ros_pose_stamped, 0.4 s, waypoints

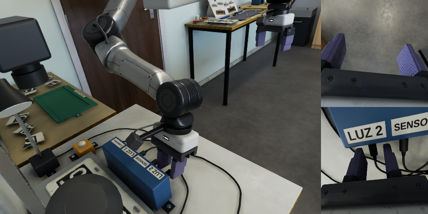R 508 -615 53, -1 -27 -96, -100 1 1, 32. L 478 -29 172, 3 -6 -100, -96 27 -5, 94. Camera 770 -836 434, -66 54 -53, 69 72 -12
right_pose: {position: {x: 0.5083, y: -0.6152, z: 0.0525}, orientation: {x: 0.698, y: -0.703, z: 0.094, w: 0.100}}
right_gripper: {position: 0.0317}
left_pose: {position: {x: 0.4782, y: -0.0294, z: 0.1719}, orientation: {x: 0.604, y: -0.796, z: 0.032, w: 0.005}}
left_gripper: {position: 0.0940}

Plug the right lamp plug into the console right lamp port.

right_pose: {position: {x: 0.5084, y: -0.5697, z: 0.1070}, orientation: {x: 0.692, y: -0.698, z: 0.129, w: 0.131}}
right_gripper: {position: 0.0717}
left_pose: {position: {x: 0.4783, y: -0.0296, z: 0.1721}, orientation: {x: 0.604, y: -0.796, z: 0.032, w: 0.005}}
